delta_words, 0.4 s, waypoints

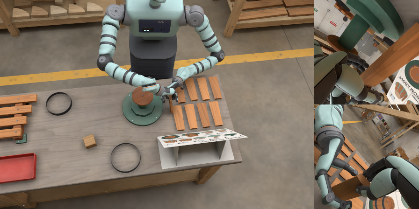R 139 1397 748, 18 98 -5, 98 -18 9, 11, tips 13 25 104, 19 49 105, 4 49 105. L 140 1433 749, 8 -6 -99, 100 0 8, 61, tips 13 -2 105, 18 -76 106, 4 -76 105. Base. Camera 2381, 4 89 45, 100 -4 0

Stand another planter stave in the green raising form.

R left 12 up 28 near 16 tipnear 1 tipleft 1 close 11t502516495i499490496m500493497 L left 2 up 2 away 39 tipaway 2 open 1t500500500i500500500m500500500 B500500500
